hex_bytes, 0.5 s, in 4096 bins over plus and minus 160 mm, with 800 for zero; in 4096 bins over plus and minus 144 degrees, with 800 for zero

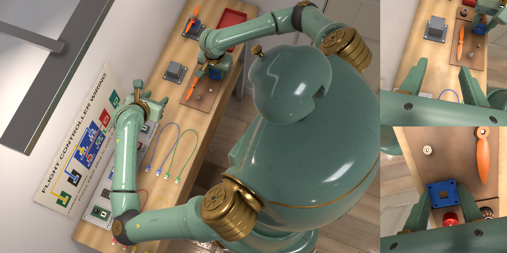R -10 1397 714, 2 100 -1, -92 2 38, 42. L -199 1265 566, 28 71 64, 92 0 -39, 50. Base. Camera 1427, -7 94 34, 100 7 0

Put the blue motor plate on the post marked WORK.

875914658800800800AD28008008008008008008C7800800800
